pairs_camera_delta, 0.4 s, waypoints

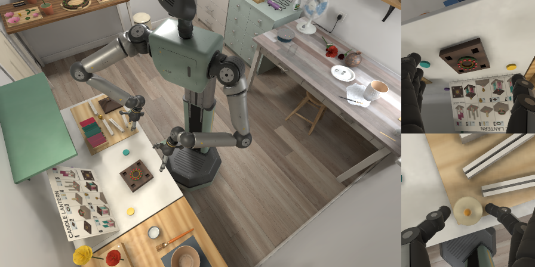R -472 -58 1484, -42 59 69, -32 -81 50, 51, tips 0 -35 145, 23 100 131, 0 33 147, -23 102 129. L -233 139 1246, -51 59 63, 24 80 -55, 126, tips 0 76 145, 23 -74 147, 0 -74 147, -23 -74 147. Base. Camera 2105, 3 -53 -84

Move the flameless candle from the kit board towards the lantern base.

R: position x=+0 y=+0 z=+0 grip=-14 thumb thumb_x=+0 thumb_y=+7 thumb_z=+0 index index_x=+0 index_y=+3 index_z=-3 middle middle_x=+0 middle_y=-8 middle_z=+0 ring ring_x=+0 ring_y=+1 ring_z=+0 | L: position x=+0 y=+0 z=+0 | base forward=+0 left=+0 turn_left=+0.0
